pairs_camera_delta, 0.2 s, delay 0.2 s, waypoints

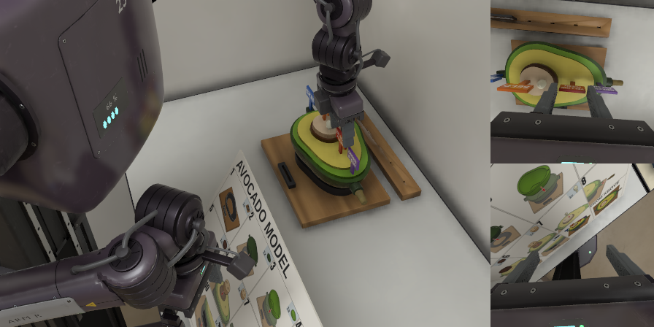R -65 211 858, 13 71 69, -31 69 -66, 110. L 190 -63 1166, 17 64 75, 30 69 -66, 48. Base. Camera 955, -5 -70 -71

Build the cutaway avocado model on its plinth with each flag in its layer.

R: position x=+0 y=+0 z=+0 | L: position x=+3 y=-22 z=-17 rotation rx=+0.0 ry=+0.1 rz=-0.1 grip=+34 | base forward=+0 left=-1 turn_left=+0.0
